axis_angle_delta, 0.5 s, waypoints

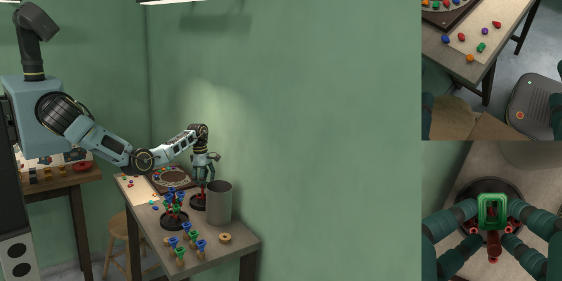R 576 -259 103, 3 -22 -98, -93 -36 5, 22, tips 19 -18 131, 19 20 131, -19 16 130, -19 -16 130. L 312 283 156, 27 -76 -59, -93 -37 5, 112, tips 19 66 131, 19 -66 131, -19 -66 131, -19 66 131. Base. Camera -127 -1200 741, 57 74 -36, 80 -61 2

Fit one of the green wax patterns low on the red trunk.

right position: 0.0 0.0 -1.5; rotation: -0.78 0.62 -0.10 0.1; gripper: 0.7; thumb: 0.0 0.2 0.0; index: 0.0 -0.4 0.0; middle: 0.0 0.0 0.0; ring: 0.0 0.0 0.0
left position: 0.0 0.0 0.0; rotation: 0.49 -0.87 -0.08 0.1
base: 0.0 0.0 0.0
